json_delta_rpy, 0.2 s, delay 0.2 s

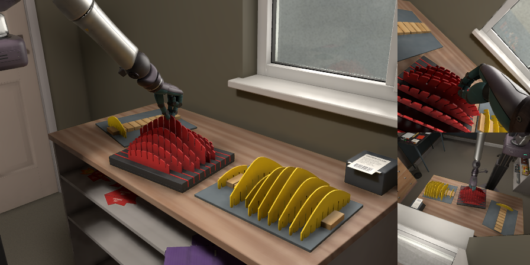R 497 -274 179, 10 1 -100, 98 16 10, 0, tips 15 41 124, 23 54 125, 7 54 125, -10 43 56, -22 42 51. Base. Camera -291 -1329 632, 61 70 -37, 75 -67 -4

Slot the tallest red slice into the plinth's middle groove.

{"arm": {"position": {"x": 0.0, "y": -0.2, "z": -1.1}, "rotation": {"roll": 0.0, "pitch": 0.0, "yaw": -0.5}}}
